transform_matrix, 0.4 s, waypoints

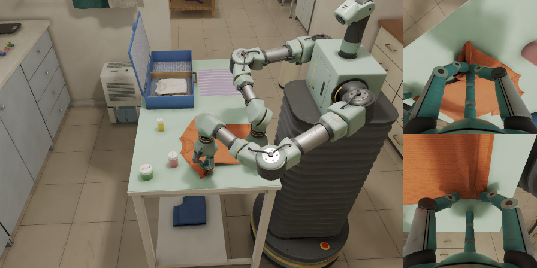R 356 132 866, 0 -2 -100, -87 49 -1, 42, tips 0 -29 147, 25 14 147, -25 14 147. L 563 169 880, 2 -4 -100, 100 4 2, 1, tips 0 8 144, 10 -5 145, -7 -2 144. Base. Camera 601 1084 1855, -2 -75 -66, -100 3 -1
right matrix: -0.487 -0.873 0.002 0.356 -0.873 0.487 -0.022 0.132 0.018 -0.012 -1.000 0.866; gripper: 0.042; thumb: 0.000 -0.029 0.147; index: 0.025 0.014 0.147; middle: -0.025 0.014 0.147
left matrix: -0.044 0.999 0.025 0.563 0.998 0.045 -0.037 0.169 -0.038 0.023 -0.999 0.880; gripper: 0.001; thumb: 0.000 0.008 0.144; index: 0.010 -0.005 0.145; middle: -0.007 -0.002 0.144
base: 0.000 0.000 0.000

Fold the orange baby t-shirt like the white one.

right matrix: -0.488 -0.873 0.001 0.356 -0.872 0.488 -0.028 0.132 0.024 -0.014 -1.000 0.858; index: 0.025 0.015 0.147
left matrix: -0.039 0.999 0.016 0.563 0.999 0.039 -0.028 0.170 -0.029 0.015 -0.999 0.880; gripper: 0.000; thumb: 0.000 0.004 0.143; index: 0.002 -0.002 0.141; middle: -0.002 -0.001 0.142
